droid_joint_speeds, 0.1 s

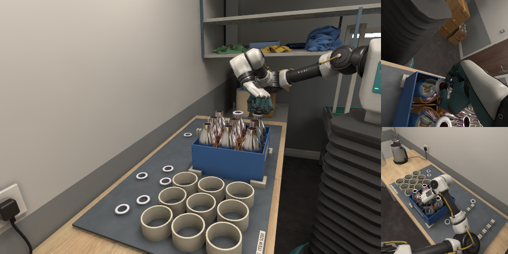R joints 22 65 120 113 -99 -65, 355 -299 1104, 15 4 -99, -27 96 0, 9, tips 16 30 103, 18 65 104, 6 43 74, -10 40 66, -21 39 59. Torso joints 406. Base. Camera 1008 361 1409, -43 -83 -36, -88 47 -5

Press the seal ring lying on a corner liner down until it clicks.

[0.09, 0.02, 0.02, 0.06, -0.04, 0.08, 0.95, 0.000, 0.000, 0.000, 0.000, -0.009, -0.006, 0.000, 0.000, 0.000, 0.000, 0.000, 0.000, 0.000, 0.000, 0.000, 0.000, 0.000, 0.000, 0.00]
